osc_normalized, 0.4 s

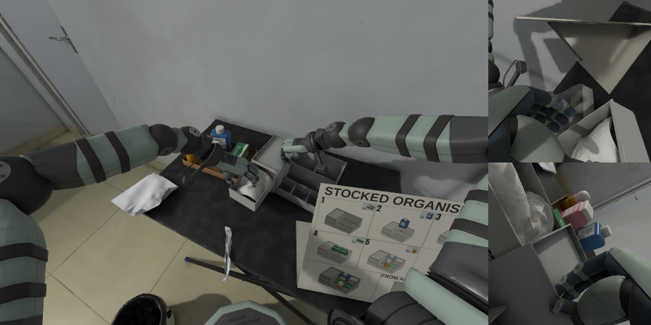R 546 -258 860, 21 -2 -98, 59 80 11, 0, tips 12 32 104, 20 44 105, 6 42 105, -8 36 47. L 462 -82 885, 2 -26 -97, 38 90 -23, 56, tips 13 -5 104, 18 -74 106, 3 -74 105, -10 -74 102. Base. Head -12 46. Camera 132 -17 1328, 67 -14 -73, -20 -98 0

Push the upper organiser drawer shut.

[0.000, 0.000, 0.000, 0.000, 0.000, 0.000, 1.00, 0.000, 0.000, 0.000, 0.000, 0.000, 0.000, 0.000, 0.000, 0.000, 0.000, 0.000, 0.000, -0.109, 0.167, 0.014, -0.211, 0.028, 0.396, -0.39, 0.000, 0.000, 0.000, 0.000, 0.000, 0.000, 0.000, 0.000, 0.000, 0.000, 0.000, 0.000, 0.000, 0.000, 0.000, 0.000, 0.000]
